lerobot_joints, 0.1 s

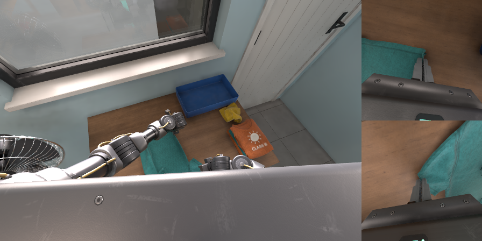R joints -1 30 -52 102 -31 -56 -109, 265 -140 15, 15 23 -96, -29 94 18, 3. L joints 30 -6 -57 48 -14 -71 83, 507 33 16, 23 20 -95, 29 -95 -13, 3. Torso joints 936. Base. Camera 114 -4 854, 48 -3 -88, -6 -100 0
{"right_j1.pos": -0.8, "right_j2.pos": 30.0, "right_j3.pos": -52.1, "right_j4.pos": 101.8, "right_j5.pos": -31.1, "right_j6.pos": -56.4, "right_j7.pos": -108.6, "right_grip.pos": 2, "left_j1.pos": 30.1, "left_j2.pos": -5.5, "left_j3.pos": -57.5, "left_j4.pos": 48.2, "left_j5.pos": -14.0, "left_j6.pos": -71.1, "left_j7.pos": 83.4, "left_grip.pos": 2, "t1.pos": 936.3, "forward.pos": 0.0, "left.pos": 0.0, "turn_left.pos": 0.0}

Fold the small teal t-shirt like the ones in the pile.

{"right_j1.pos": -2.4, "right_j2.pos": 29.2, "right_j3.pos": -49.6, "right_j4.pos": 102.2, "right_j5.pos": -31.6, "right_j6.pos": -57.3, "right_j7.pos": -110.4, "right_grip.pos": 0, "left_j1.pos": 30.0, "left_j2.pos": -5.4, "left_j3.pos": -57.3, "left_j4.pos": 48.1, "left_j5.pos": -14.1, "left_j6.pos": -70.7, "left_j7.pos": 83.4, "left_grip.pos": 0, "t1.pos": 936.4, "forward.pos": 0.0, "left.pos": 0.0, "turn_left.pos": 0.0}
